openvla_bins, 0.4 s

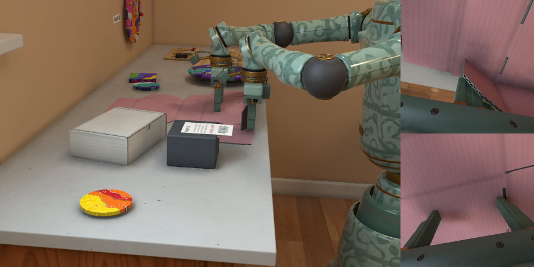R 58 -95 1588, -3 95 32, 11 -32 94, 96. L 138 -25 1368, -2 95 32, 10 -32 94, 0. Base. Camera 1285, 3 -95 -32

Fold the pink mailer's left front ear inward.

128 128 128 128 128 128 223 104 113 170 128 128 128 0 128 128 128
